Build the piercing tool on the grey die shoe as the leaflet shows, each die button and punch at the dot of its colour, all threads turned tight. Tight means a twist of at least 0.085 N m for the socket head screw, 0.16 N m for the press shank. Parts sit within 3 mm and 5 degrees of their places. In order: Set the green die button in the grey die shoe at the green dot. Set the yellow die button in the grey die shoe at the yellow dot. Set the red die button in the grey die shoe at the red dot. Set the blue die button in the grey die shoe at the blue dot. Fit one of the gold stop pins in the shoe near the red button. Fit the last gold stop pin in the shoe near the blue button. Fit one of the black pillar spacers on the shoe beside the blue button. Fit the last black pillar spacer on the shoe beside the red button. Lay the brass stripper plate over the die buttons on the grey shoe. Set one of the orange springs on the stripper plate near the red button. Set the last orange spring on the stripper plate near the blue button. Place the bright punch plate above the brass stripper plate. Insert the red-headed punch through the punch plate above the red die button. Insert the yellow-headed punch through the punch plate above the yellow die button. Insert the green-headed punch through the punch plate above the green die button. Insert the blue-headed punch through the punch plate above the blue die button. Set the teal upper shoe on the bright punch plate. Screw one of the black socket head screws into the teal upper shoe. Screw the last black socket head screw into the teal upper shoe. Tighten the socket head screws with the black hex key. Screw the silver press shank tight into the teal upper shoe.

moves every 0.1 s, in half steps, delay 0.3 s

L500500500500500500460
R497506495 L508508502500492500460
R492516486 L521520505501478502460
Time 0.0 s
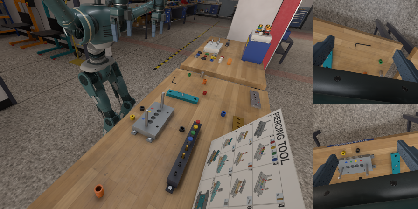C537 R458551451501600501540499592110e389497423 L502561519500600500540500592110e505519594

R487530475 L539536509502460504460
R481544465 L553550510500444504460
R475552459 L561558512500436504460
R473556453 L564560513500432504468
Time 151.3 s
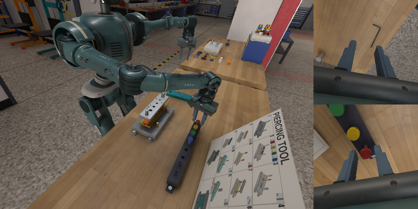C537 R555622382500600500426500567031e483561361 L549590494500600500402500522035e520548563

hold
hold
R500480500
R501456502
R500432500
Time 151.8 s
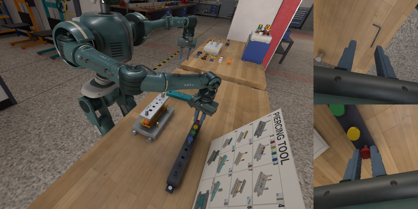C537 R555622382500600500425500567018e483561361 L549590494500600500402500522035e520548563

R498420501500502500500e499458494
R482422509e490456481
R462432523e479466470
R439450535e469478460
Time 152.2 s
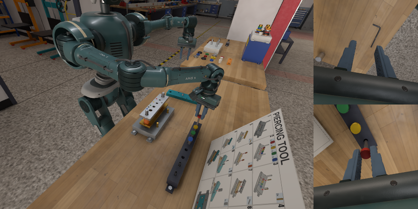C537 R555611382500600500425500567018e483557360 L549590494500600500402500522035e520548563

R425462543503500501500e466480457
R414474547
R410482548
R411486550
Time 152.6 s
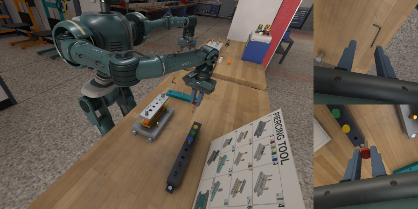C537 R545598387500600499426501567018e479549354 L549590494500600500402500522035e520548563

R411490550
R413492549
R420498545
R439506535e491498491
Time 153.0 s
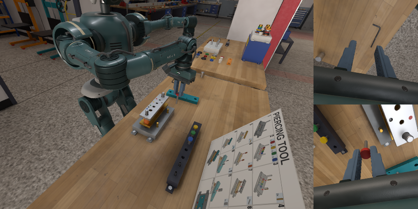C537 R526594397501600499426501567018e471548346 L549590494500600500402500522035e520548563

R460512522504502503500
R479510511
R493504504500500500500
hold
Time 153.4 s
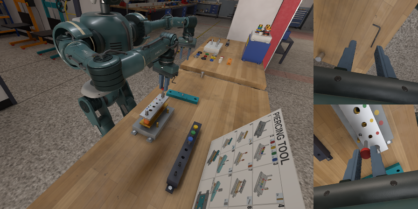C537 R511594405501600499426501567018e468547343 L549590494500600500402500522035e520548563

hold
R500502500
R500508500501500502500
R500512500499500503500
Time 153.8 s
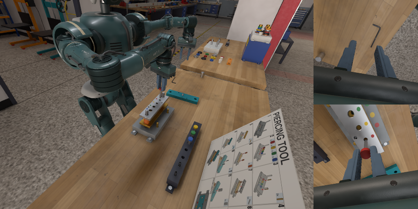C537 R509595406501600500426501567018e468548343 L549590494500600500402500522035e520548563

R502512499
R500512500
R500510500
R500510500
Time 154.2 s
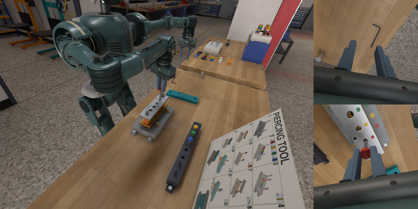C537 R509597406499600500426500567018e468549343 L549590494500600500402500522035e520548563

R500512500
R500512500
R500510500
R500512500
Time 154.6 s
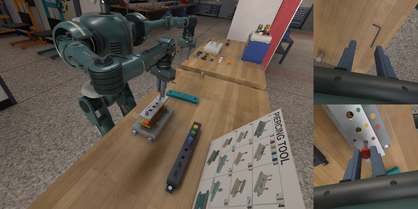C537 R510599406499600499426500567018e468550343 L549590494500600500402500522035e520548563

R500512500
R498512501
R498510501
R500510500
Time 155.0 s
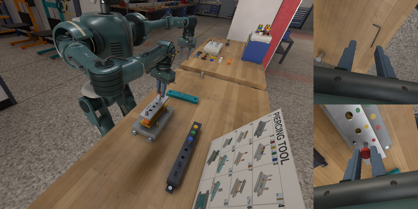C537 R510602406500600500426500568018e468551343 L549590494500600500402500522035e520548563

R500512500
R500512500
R500510500
R500510500
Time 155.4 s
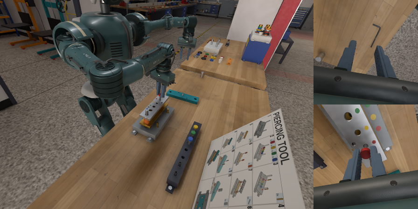C537 R509604406500600499426500567018e468553343 L549590494500600500402500522035e520548563

R500512500
R500512500
R498510501
R498510501
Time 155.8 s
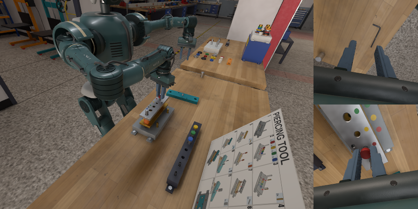C537 R509607406500600500426500568018e468554343 L549590494500600500402500522035e520548563

R500512500
R500512500
R500510500
R498508501
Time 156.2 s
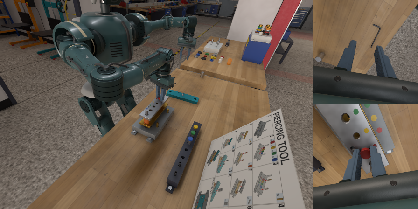C537 R509609406500600499426500568018e468555343 L549590494500600500402500522035e520548563

R498506501
hold
hold
R500500500500500500500
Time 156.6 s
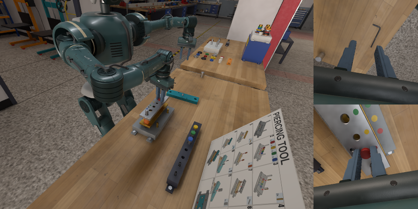C537 R510610406500600499426501568018e468556343 L549590494500600500402500522035e520548563

hold
hold
hold
R500500500500500500511
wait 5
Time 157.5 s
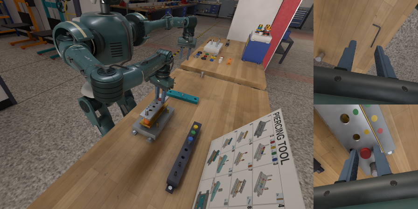C537 R510610406500600499426501568029e467556343 L549590494500600500402500522035e520548563

R502490499501500502500
R509480495
R528480485
R549486473
R568490457
R579496444
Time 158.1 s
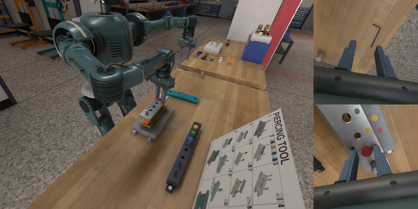C537 R510608406500600500426500568029e468555343 L549590494500600500402500522035e520548563

R582504437499498498500
R577510436499498498503
R575516432e515502515
R571522430e516502517
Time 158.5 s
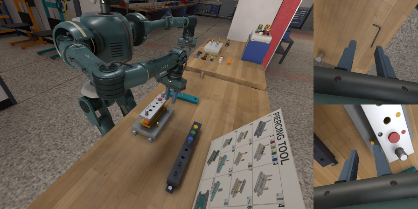C537 R526606395499600500426499567029e470555345 L549590494500600500402500522035e520548563

R568528432e521506523
R561530440
R546530455
R530528470
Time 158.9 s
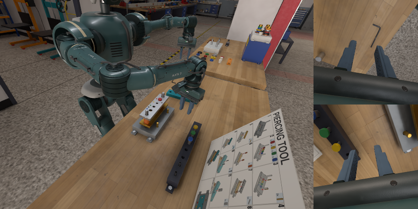C537 R540609383499600501426498567032e473555348 L548590494500600500402500522035e520548563

R513518486
R504506495
hold
hold
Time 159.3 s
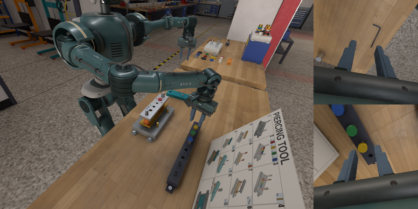C537 R550616373498600501426498567032e477558353 L549590494500600500402500522035e520548563

hold
R498510501499498498500
R498520501
R498524501499500498500
R500520500
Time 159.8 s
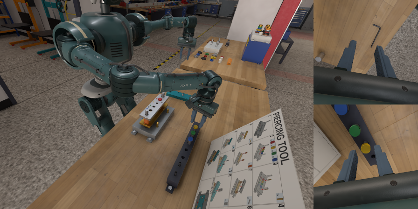C537 R551616373499600501426499567032e478558353 L549590494500600500402500522035e520548563

R500512500
hold
hold
R500500500500500500477
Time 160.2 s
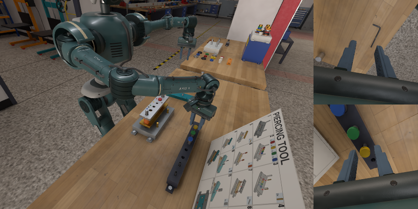C537 R550621373500600500425500567032e477560353 L549590494500600500402500522035e520548563

hold
hold
hold
hold
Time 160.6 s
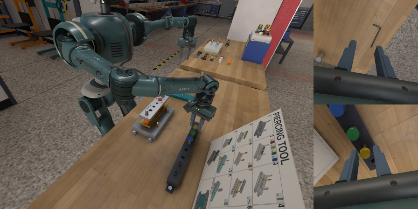C537 R550621373500600500425500567023e477561353 L549590494500600500402500522035e520548563

hold
R500480500
R502458499
R502434499
R497420504e500458496
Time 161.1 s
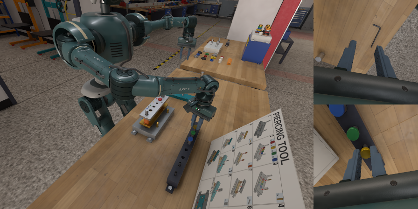C537 R550620373500600500425500567018e477560353 L549590494500600500402500522035e520548563

R482422512e490456485 Le497494499
R462432523
R442450536
R427462546
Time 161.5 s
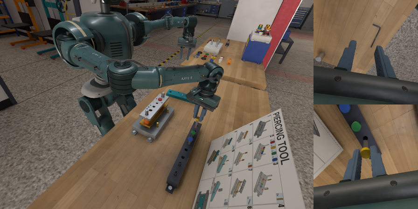C537 R550606373500600500425500567018e477555352 L549590494500600500402500522035e520548563

R416474550501502502500
R412482552e466488471
R413486554
R413490554
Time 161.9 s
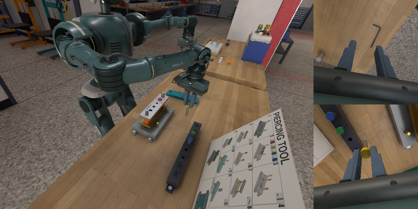C537 R536596381501600499425502567018e471549345 L549590494500600500402500522035e520548563

R413494554502500504500
R420500550
R439508538
R459512525
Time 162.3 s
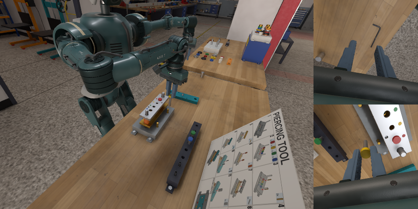C537 R518593392501600499426502567018e464547340 L549590494500600500402500522035e520548563

R482510512
R496504505
hold
hold
